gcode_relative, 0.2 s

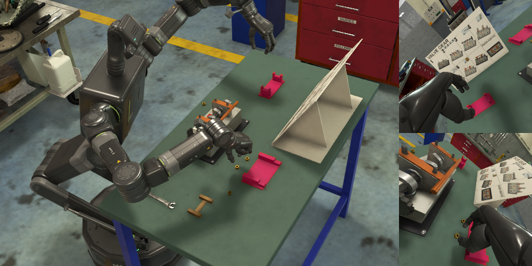R 550 -173 905, -1 -1 -100, 48 88 -1, 11, tips 15 28 124, 15 66 126, 7 43 74, -10 41 66, -21 39 60. L 568 283 1062, 0 0 -100, -93 37 0, 46, tips 14 -16 125, 24 -76 125, 6 -77 125, -10 -40 66, -21 -39 59. Camera 797 -1372 2119, -22 71 -67, 97 23 -7

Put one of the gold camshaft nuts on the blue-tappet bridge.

T1 G91 G1 X5.2 Y-1.2 Z-10.9 A0.0 B0.3 C-0.2 S10.9
T2 G91 G1 X0.0 Y0.0 Z0.0 A0.0 B0.0 C0.0 S46.1
